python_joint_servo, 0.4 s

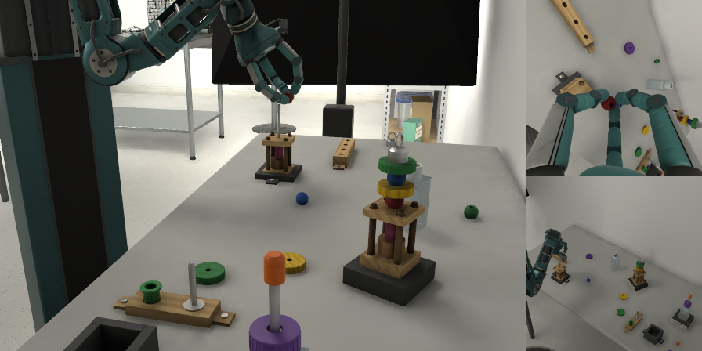R joints -46 3 126 30 -105 78, 335 307 181, 51 30 -81, 79 -53 30, 17, tips 0 -19 152, 9 5 147, -18 10 152. Torso joints 756. Base. Camera 1097 -422 372, -72 62 -33, 66 75 -1
arm.servo_j([-0.803, 0.049, 2.202, 0.525, -1.824, 1.359])
arm.gripper.move(0.017)
arm.move_thumb(0.000, -0.019, 0.152)
arm.move_index(0.009, 0.005, 0.147)
arm.move_middle(-0.018, 0.010, 0.152)
torso.move(0.756)
base.move(0.000, 0.000, 0.000)

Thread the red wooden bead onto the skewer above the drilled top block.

arm.servo_j([-0.857, 0.013, 2.259, 0.519, -1.836, 1.386])
arm.gripper.move(0.002)
arm.move_thumb(0.000, -0.012, 0.149)
arm.move_index(0.010, 0.005, 0.147)
arm.move_middle(-0.009, 0.005, 0.148)
